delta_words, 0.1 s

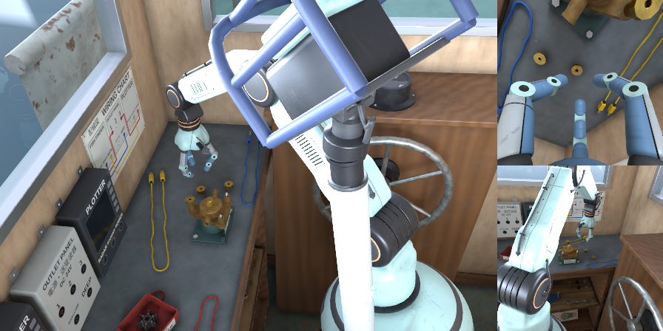R -202 895 1029, -1 100 -2, -100 -1 0, 41, tips 0 -29 146, 25 14 146, -25 14 146. Base. Camera 1010, -4 66 75, 100 5 0

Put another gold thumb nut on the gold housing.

R right 2 down 37 away 11 tipaway 1 ccw 17 close 1t500500500i500500500m500500500 B500500500
